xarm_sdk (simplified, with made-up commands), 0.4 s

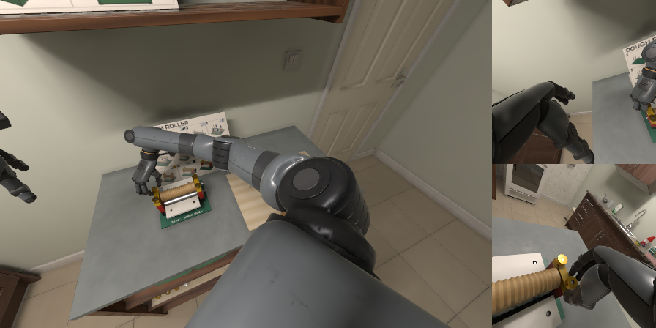R 649 -148 132, 0 1 -100, -17 99 1, 29, tips 17 24 124, 26 69 125, 6 70 125, -13 40 67. L 605 58 430, 0 0 -100, -100 0 0, 96, tips 17 13 122, 29 -106 123, 6 -107 125, -18 -107 121. Base. Head -53 47. Camera 99 -63 711, 41 -54 -73, -80 -61 0
right.set_servo_cartesian([649.3, -148.3, 131.5, 179.7, 0.3, -170.1])
right.set_gripper_position(254)
right.move_thumb(16.6, 24.3, 123.7)
right.move_index(25.6, 69.3, 124.7)
right.move_middle(5.6, 69.7, 124.6)
right.move_ring(-13.1, 39.8, 66.7)
left.set_servo_cartesian([604.5, 57.8, 430.4, -180.0, 0.0, -90.0])
left.set_gripper_position(850)
left.move_thumb(16.9, 12.6, 122.0)
left.move_index(29.1, -106.0, 123.5)
left.move_middle(5.6, -106.9, 124.6)
left.move_ring(-18.0, -107.0, 121.0)
base.move(0.0, 0.0, 0.0)
head.move(-52.7, 47.0)

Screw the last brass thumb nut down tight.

right.set_servo_cartesian([648.4, -148.2, 132.1, 179.8, -0.2, -166.5])
right.set_gripper_position(251)
right.move_thumb(16.5, 24.7, 123.7)
right.move_index(25.3, 69.2, 124.7)
right.move_middle(5.6, 69.6, 124.8)
right.move_ring(-13.1, 39.8, 66.8)
left.set_servo_cartesian([604.3, 57.9, 430.5, -180.0, 0.0, -90.0])
